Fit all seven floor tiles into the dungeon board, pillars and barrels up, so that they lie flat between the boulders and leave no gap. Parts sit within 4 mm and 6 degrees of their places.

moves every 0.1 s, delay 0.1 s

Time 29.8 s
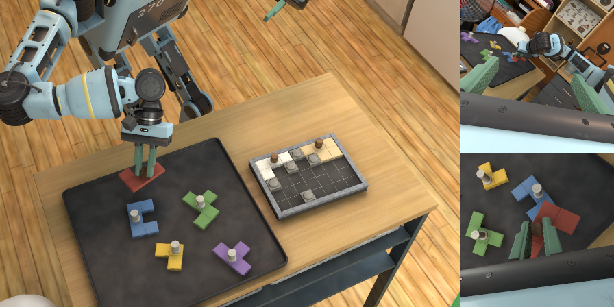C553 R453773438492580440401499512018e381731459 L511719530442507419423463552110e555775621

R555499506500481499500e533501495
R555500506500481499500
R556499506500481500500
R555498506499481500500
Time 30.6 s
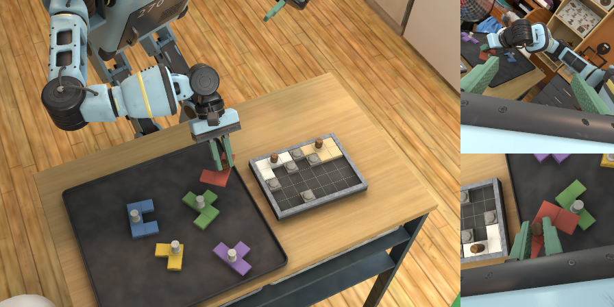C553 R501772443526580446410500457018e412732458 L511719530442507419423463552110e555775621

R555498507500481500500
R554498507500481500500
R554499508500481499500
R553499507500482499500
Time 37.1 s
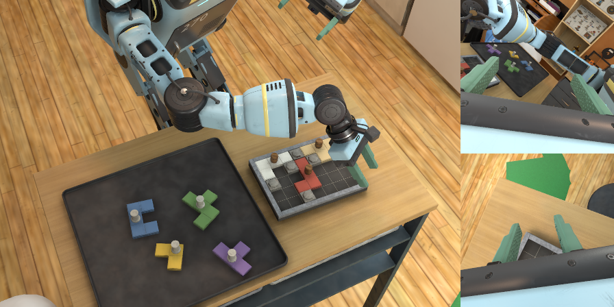C553 R583768435552580471451500413050e477729455 L542719514441507419423463552110e586774605

hold
hold
hold
hold
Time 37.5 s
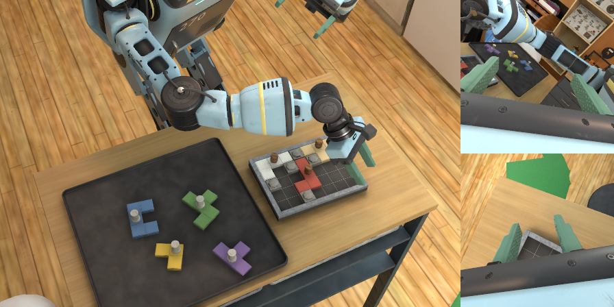C553 R582767435552580471451500413050e476729456 L541719514442507419423463552110e586774606

hold
hold
R491501499500502500500
R479502498500504500500
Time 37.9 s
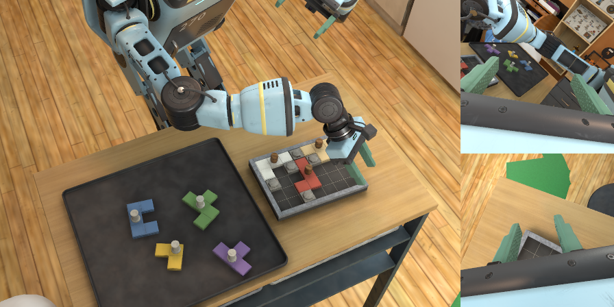C553 R581767435552580471450500413050e476729455 L541719514442507419423463552110e586774605

R464504496500506500500
R453505496500508500500
R448506496500510500500
R448506495501510501500
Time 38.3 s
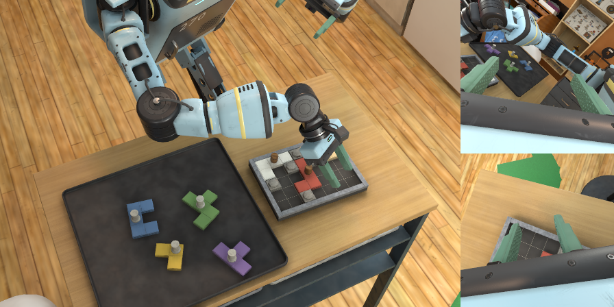C553 R565769434549580465442500419050e463731449 L541719514442507419423463552110e586774606

R448506495501510501500
R447506495500510501500
R447506496500510501500
R448506496501510500500e457499496
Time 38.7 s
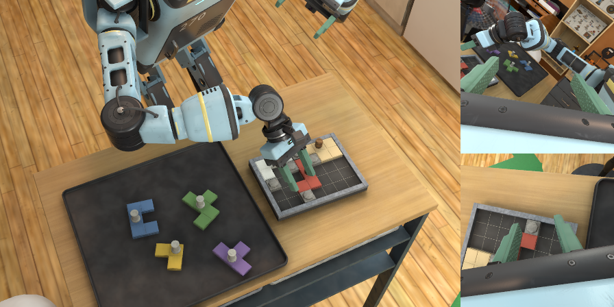C553 R542771432543580458430500428050e444733444 L541719514442507419423463552110e586774606

R448506496501510500500e456497498
R447505495500510501500
R447506495500510501500
R447506496501510501500
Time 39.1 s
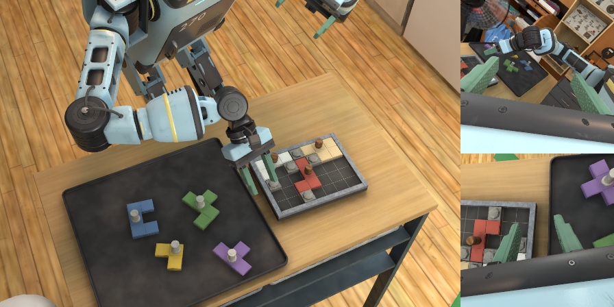C553 R519773430536580452420500440050e425733443 L541719514442507419423463552110e586775605

R448506496501509501500
R448505496500509501500
R451505496500509500500
R458505497500508500500
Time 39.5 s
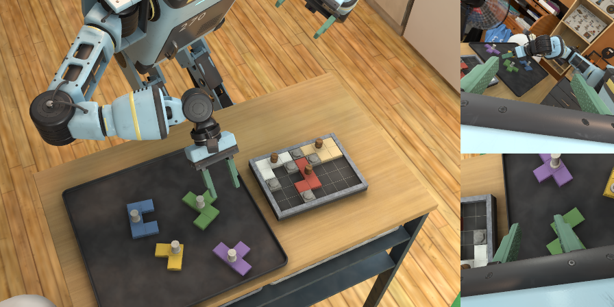C553 R496776428529581448413500452050e406732446 L541719514442507419423463552110e586775605

R470503497500506501500
R481502498500504501500
R492501500
hold
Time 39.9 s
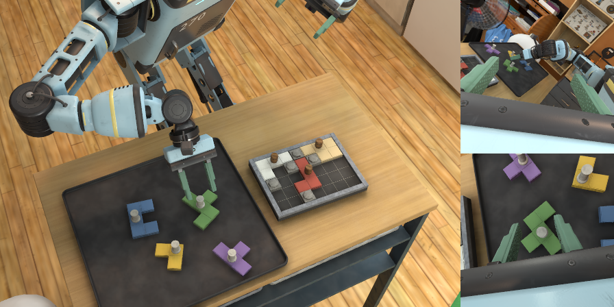C553 R484777427524581446409500459050e394730451 L541719514442507419423463552110e586775605

R500500500
hold
R500501499500500500491
R500507500
R500514501500500500486
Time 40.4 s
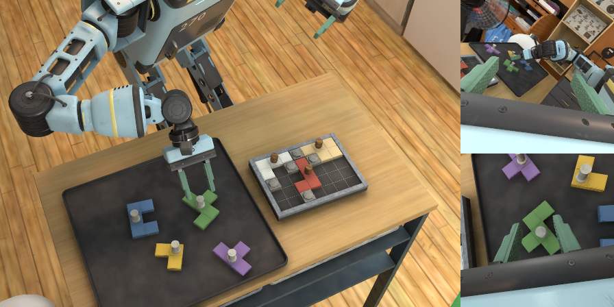C553 R484777427524581446409500459042e394730451 L541719514442507419423463552110e586774605

R500520501
R500524501e500504500
R500520501e501501499
R500512500e501502500
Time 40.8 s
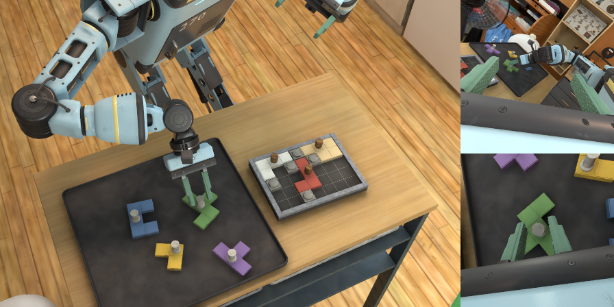C553 R484786427524581446409500459034e394732451 L541719514442507419423463552110e586774605

R500506500
hold
hold
R500500500500500500466
hold
